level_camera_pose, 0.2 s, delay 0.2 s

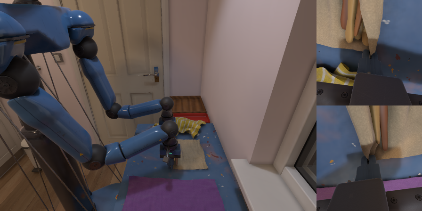R 29 658 573, 0 100 0, 100 0 -6, 2. L 27 649 785, 0 100 0, -100 0 5, 2. Base. Camera 1504, -2 48 87, 100 5 0
R507665393500600500600500494002 L507662446500600500400500505002 B500500500

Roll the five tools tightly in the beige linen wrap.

R508663393500600500600500494003 L509660446500600500400500505004
